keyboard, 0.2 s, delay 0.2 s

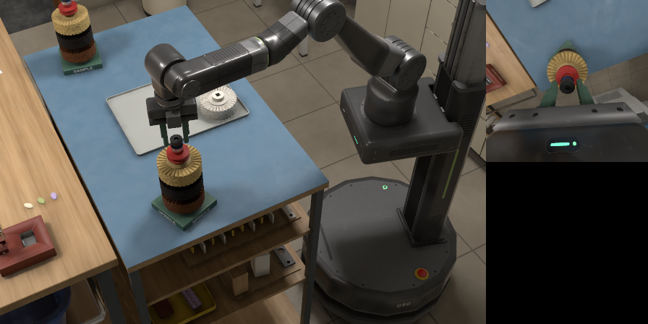R -180 1170 1139, 0 100 0, 98 0 18, 37. Base. Camera 1428, -1 74 67, 100 2 0

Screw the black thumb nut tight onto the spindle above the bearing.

> q24
